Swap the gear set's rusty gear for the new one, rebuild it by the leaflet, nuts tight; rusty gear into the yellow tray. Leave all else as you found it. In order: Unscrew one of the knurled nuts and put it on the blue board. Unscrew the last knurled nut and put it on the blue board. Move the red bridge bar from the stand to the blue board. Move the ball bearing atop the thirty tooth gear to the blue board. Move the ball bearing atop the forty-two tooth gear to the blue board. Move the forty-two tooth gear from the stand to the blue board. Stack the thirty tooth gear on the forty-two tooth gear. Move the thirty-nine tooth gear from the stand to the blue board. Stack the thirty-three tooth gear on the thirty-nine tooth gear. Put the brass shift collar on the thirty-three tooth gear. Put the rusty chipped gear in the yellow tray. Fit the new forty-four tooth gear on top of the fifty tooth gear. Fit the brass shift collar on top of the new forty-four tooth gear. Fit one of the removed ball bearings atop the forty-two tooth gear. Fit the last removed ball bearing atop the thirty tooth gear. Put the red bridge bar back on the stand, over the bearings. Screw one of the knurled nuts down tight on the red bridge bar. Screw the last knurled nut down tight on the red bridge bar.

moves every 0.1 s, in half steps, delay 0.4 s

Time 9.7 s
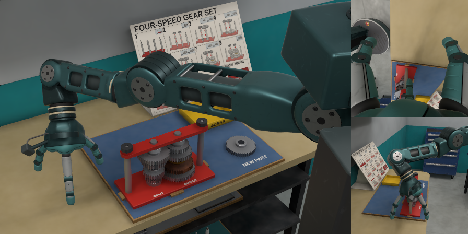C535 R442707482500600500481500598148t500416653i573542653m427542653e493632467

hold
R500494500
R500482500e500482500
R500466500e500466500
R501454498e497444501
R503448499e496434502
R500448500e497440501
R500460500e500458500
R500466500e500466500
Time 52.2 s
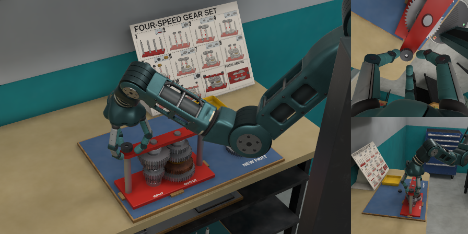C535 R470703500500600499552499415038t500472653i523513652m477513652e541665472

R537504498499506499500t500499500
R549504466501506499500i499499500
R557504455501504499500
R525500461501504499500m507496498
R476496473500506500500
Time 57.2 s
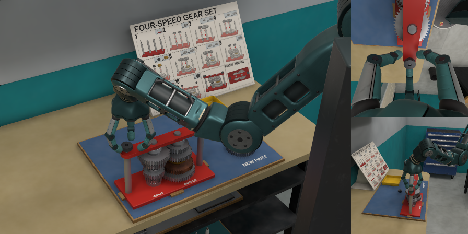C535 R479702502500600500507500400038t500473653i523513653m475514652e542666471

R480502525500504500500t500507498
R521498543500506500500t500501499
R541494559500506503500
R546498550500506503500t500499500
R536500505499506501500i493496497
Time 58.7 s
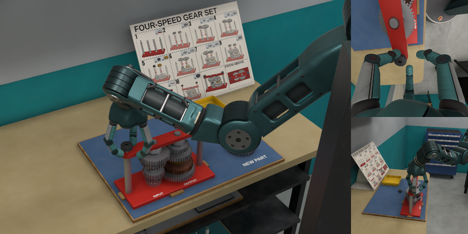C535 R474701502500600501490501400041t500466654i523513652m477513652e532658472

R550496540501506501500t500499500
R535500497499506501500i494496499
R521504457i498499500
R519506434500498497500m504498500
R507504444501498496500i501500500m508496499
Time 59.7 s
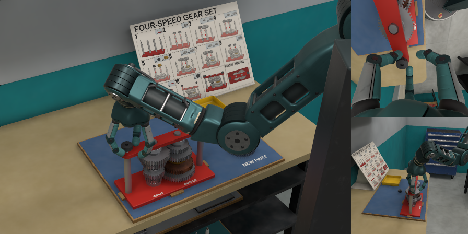C535 R478702500500600501483501401038t500472653i523513652m476514653e536662471

R501498499t500505500i496498500m505497500
Rt500505500m505497500
Rt500505500i496498500
R502502504t500501500i499500500m501499500
Rt500508496i491495495m510494495
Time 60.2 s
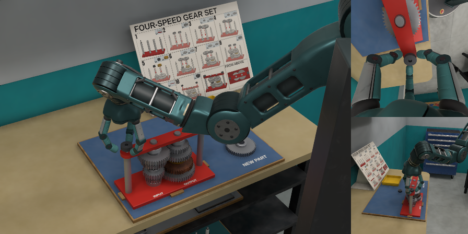C535 R473702504500600500477500403036t500474652i523513652m477513653e533659474

Rt500514493i482490490m519489489
Rt500509496i489494495m512493494
Rt500511495i487492493m515492492
Rt500516492i482490490m520489488
R500496500t500517492i480488489m522487487
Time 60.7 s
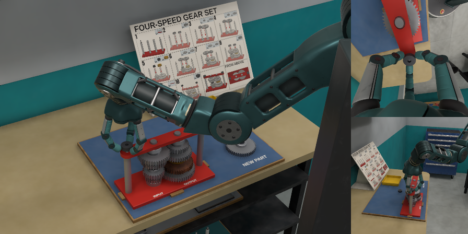C535 R474702505500600500477500403025t500479652i518511651m482510652e533659474

Rt500517491i480488488m522487486
hold
R501500499i481489489
hold
Rt500518492i480488488m523486486
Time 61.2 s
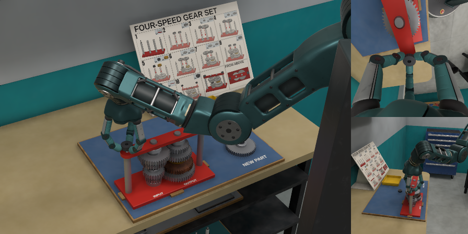C535 R474702505500600500477500403023t500480651i517510650m483510651e533659474

hold
hold
R500500500500456500500
R500500500500412500500t500517492i481489489m521487487
R503498500499396501500t500518491m522487486
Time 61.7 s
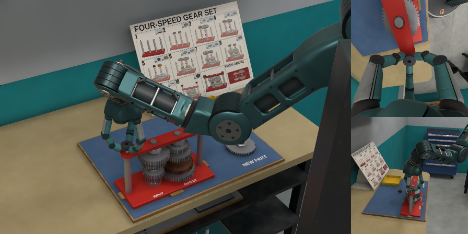C535 R474702505500600500477500403023t500480651i517510650m483510651e533659474

R503498500499396501500t500519490i478487487m524485485
R501500499500396500500t500521489i476486485m526484483
R499500499500402500500t500522488m526484482
R500496500501438501500t500521488i477486485m526484482
R500492500500478503500t500521489m525484483
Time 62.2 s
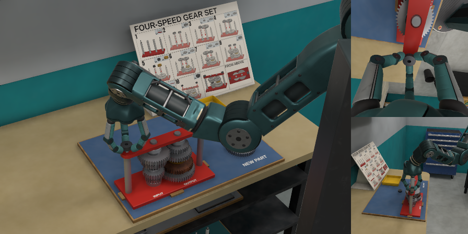C535 R474702505500600499546499411023t500480652i517510650m483510651e542666474

Rm525484483
Rt500521488i476486484m526483481
Rm526483481
Rm526483481
Rt500522488i475485484m527483481
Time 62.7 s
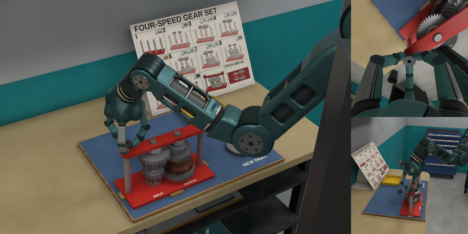C535 R474701505500600500581500442023t500480651i517510650m483510651e547668475

R500498500t500523487i474485482m528482479
R501488501i473484481m529481478
R502472504t500524487m529481479
R504468517500502500500m529481479
R508476539500508500500i474484482m529481479
R513498563499516499500t500523487m529481479
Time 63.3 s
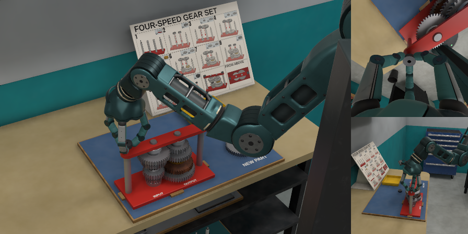C535 R474701505500600500581500442022t500480651i516509650m483510651e546668475

R515524581499522499500m528481479
R517546586501522499500i474485482m528481479
R515562581503520500500m528481479
R513574572501518501500m528481479
R513582563501516501500i474484482m528481479
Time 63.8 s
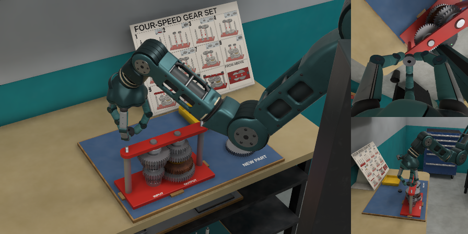C535 R476698517500600499575499433022t500480651i516509650m483510651e545666481

R512590552501512501500m528481479
R509596538501508501500m528481479
R506596527501506501500m528481479
R502590518501506501500m528481479
R501572511m528481479
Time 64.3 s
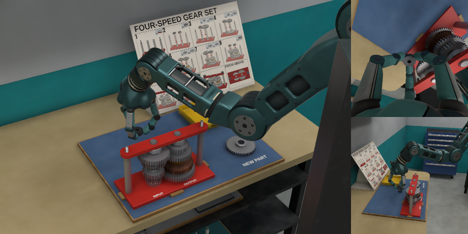C535 R480716535501600499564499423022t500480651i516509650m483510651e547665488

R500548503m528481479
R500526500t500512494i486492492m515489491
Rt500501500i499500500m501500500
Rt500499500i501500500m499500500
Rt500499500i501501500m499501500
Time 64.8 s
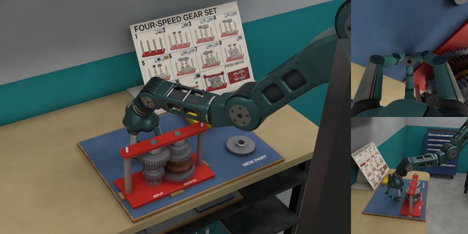C535 R481738541500600499560499420022t500480651i516509650m483510651e544661492

Rt500498499i501501499m499501499
Rt500498499i502501499m498501499
Rt500493500i506503500m494504500
Rt500494501i506504502
Rm495503501
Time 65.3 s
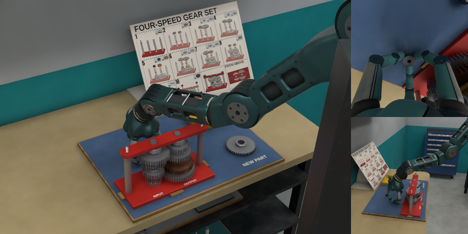C535 R481740541500600500560500420028t500477652i519511651m481511652e544661492

R500502500t500498501i503502502
hold
hold
Ri501501500
hold
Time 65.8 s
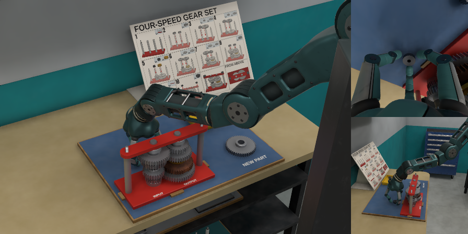C535 R481740541500600500560500420041t500471652i525514652m475515652e543661492

R500498500t500497500i504502500m497502500
R501480499t500492500i508505500m492504500
R503456497t500487500i511507500m489507500
R505430491
R511410485
R515400481499502499500
R517398478499504499500
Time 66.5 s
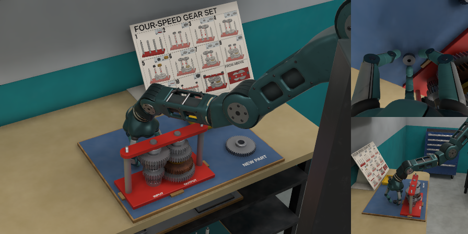C535 R481737540500600500560500420053t500465652i530517653m470517652e545663490

R523400472499504499500
R529406465499504499500
R536414454500506497500
R541420446500508497500
R544424443499508499500
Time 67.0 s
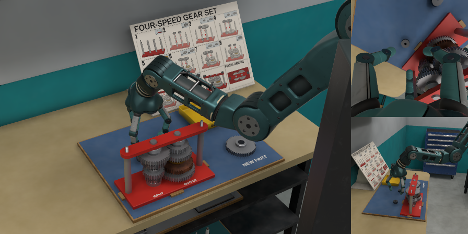C535 R485710535499600500558501419070t500457652i537522653m463522652e550667486

R543432444499508499500
R536448457497506497500
R524464470497504497500
R511482485
hold
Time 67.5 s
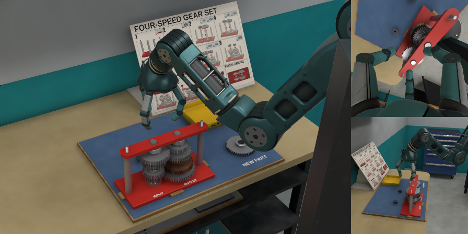C535 R495690523499600501554501416070t500457652i538522653m463522652e553670481

R500498500
hold
hold
hold
R500504500
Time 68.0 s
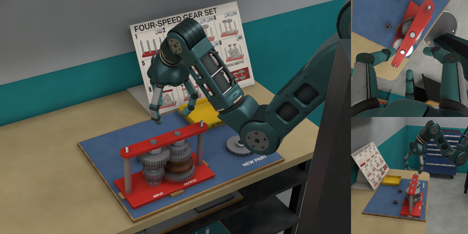C535 R499684517500600500552500414070t500457652i538522653m463522652e552670480

R500516500e500516500
R500534500e500534500
R500546500e501544499
R500550500e506546497
R500548500e504544498
R500544500e501542499
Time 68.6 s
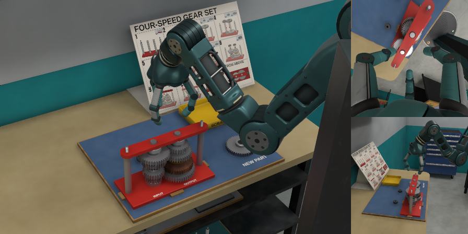C535 R499686517500600500552500414070t500457652i538522653m463522652e552674480

R500540500e500540500
R500536500e499540501
R500526500e492536503
R501512501
hold
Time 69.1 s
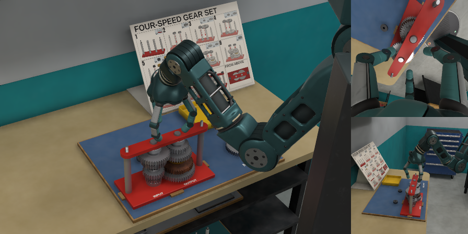C535 R499699517500600500552500414070t500457652i538522653m463522652e553685479

R500498500
hold
hold
R500510500
R500518500t500503500i498499500m502499500
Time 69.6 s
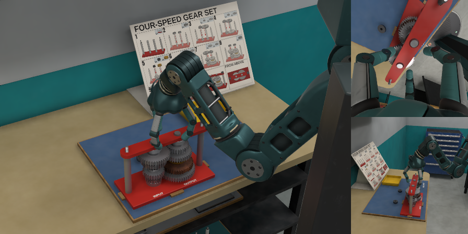C535 R499703517500600500552500414070t500457652i538522653m463522652e552690480

R500518500500502500500t500508500i493496500m507496500
R500514500t500512500i490494500m510494500
Rt500512500i489494500m510494500
R500504500t500502499i497498499m502499499
R500502500500498500500t500503498i495497498m504498498
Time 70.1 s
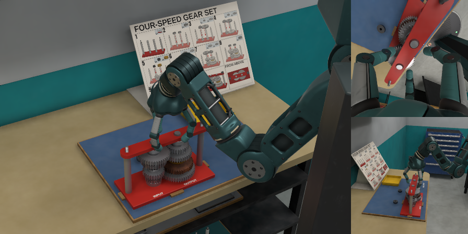C535 R499706517500600500552500414068t500458652i537521653m463521652e553691479

Rt500507497i492495496m509495496
Rt500509498i491495497m510494497
Rt500511498i491495497
Rt500511497
Rt500512497
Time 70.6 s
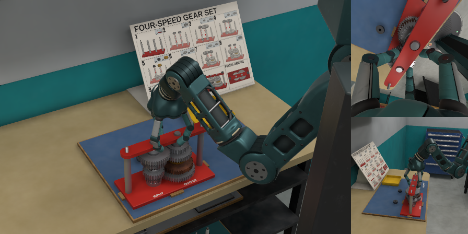C535 R499707517500600500552500414049t500466652i528516652m472516651e554691479

R500496500t500511497i494495498m506496498
R500476500
R499456501i492495498m508495498
R497446506
R492448517
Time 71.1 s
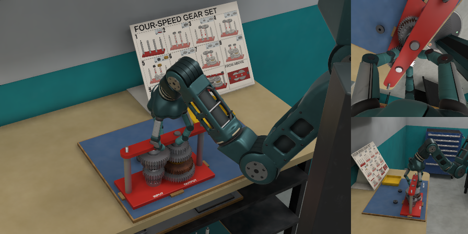C535 R499707517500600500552500414044t500467652i525514651m475514651e554691479

R481472545
R471502571500502500500
R476528583
R488546581
R502568566
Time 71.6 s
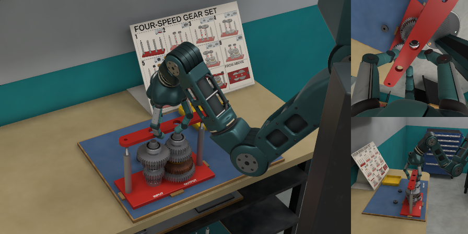C535 R498696520500600500552500414043t500466653i524514651m476514651e547686485

R511586550501502501500
R515600540
R513604533
R513602525
R509592519
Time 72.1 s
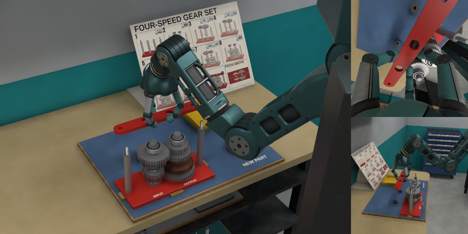C535 R494708540501600499551499414042t500466653i523514651m477514651e549685491

R506566511
R504540501t500509498i495497498m504497498
R501518499t500503499i498499499m501499499
Rt500499500i501500500m499500500
Rt500499500i501501500m499501500
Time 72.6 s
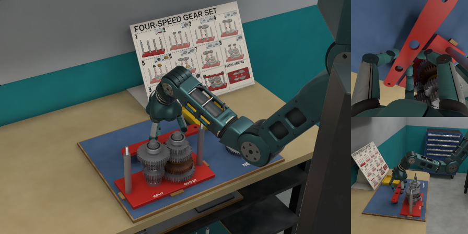C535 R497735547501600499550499414042t500466653i523513651m477514651e555688490

Rt500499500i502501500m498501500
R500502500t500498500i502501500m498501500
Rt500495499i507504500m493504500
Rt500491499i513508500m487508501
Rt500494500i512507501
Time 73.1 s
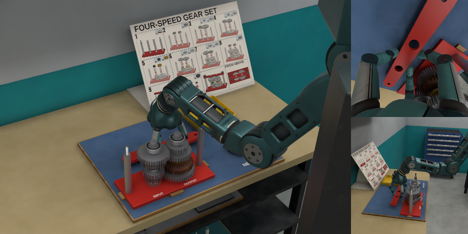C535 R497738547500600500550500414046t500463653i525514651m475514651e556688490

Rt500498500i507504501m493504501
hold
R501488499
R501466496
R504440490
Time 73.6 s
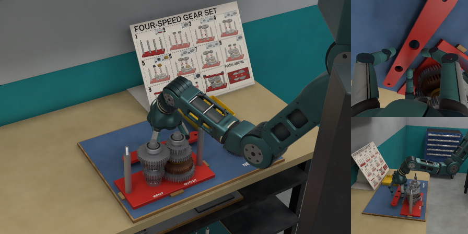C535 R497738547500600500550500414069t500456653i537521652m463521652e556689490

R508414480
R510400471t500505500i496498500m504498500
R511396467500498500500
R512402465t500505500i496498500m504498500
R514414464t500501500i499500500m501500500
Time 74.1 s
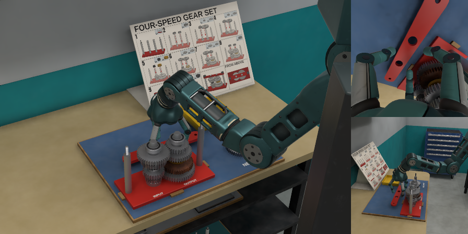C535 R498726545500600500550500414070t500457652i538522652m463522652e555688489

R518438454t500505499i494496499m506497499
R524468432t500502500i498499500m502499500
R525500431t500504499i495497499m505497499
R519528450t500510498i488493497m512493497
R510542471499498499500t500504500i496498500m503498500
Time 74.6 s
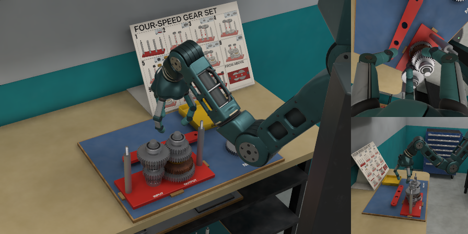C535 R501703537499600501551501414061t500462652i534520652m466520652e552687489

R504538490t500507501i494497501m505497501
R500526500t500507502i499500502m505497502
Rt500503501i497498501m502499501
Ri499500500
Rt500506497i490495496m507496497
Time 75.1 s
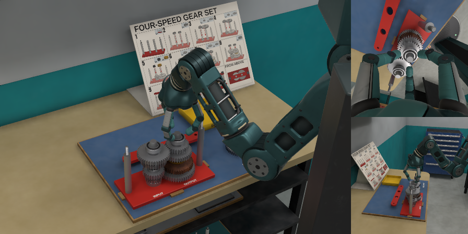C535 R506707523500600501552501414041t500470651i525514651m475514651e558692481

Rt500513494i483490492m515491493
Rt500518492i478488489m520488489
Rt500517493
R501488499m519489491
R501466499
